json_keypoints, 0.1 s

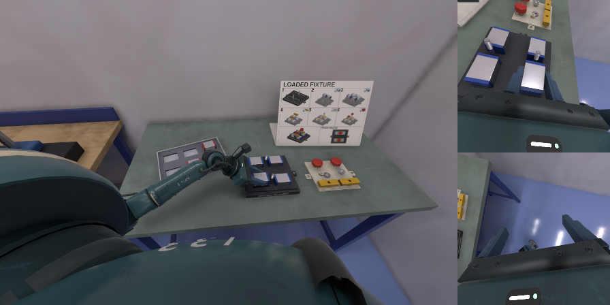R 178 -486 340, 38 -25 -89, -55 -83 0, 110. L 488 82 61, 41 -71 -57, -86 -50 0, 40. Base. Head 25 46. Camera 103 34 574, 63 30 -72, 42 -91 0
{"right": {"points": [131.5, -455.7, 446.7, 213.5, -432.0, 340.3, 141.8, -540.5, 340.3]}, "left": {"points": [437.9, 167.1, 129.4, 461.8, 66.7, 61.3, 513.5, 96.7, 61.4]}, "base": [0.0, 0.0, 0.000], "head": [0.438, 0.797]}

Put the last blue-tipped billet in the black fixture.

{"right": {"points": [131.4, -455.8, 446.7, 213.4, -432.0, 340.2, 141.7, -540.5, 340.2]}, "left": {"points": [438.5, 165.7, 124.9, 467.9, 67.7, 57.6, 509.1, 91.7, 57.6]}, "head": [0.436, 0.796]}
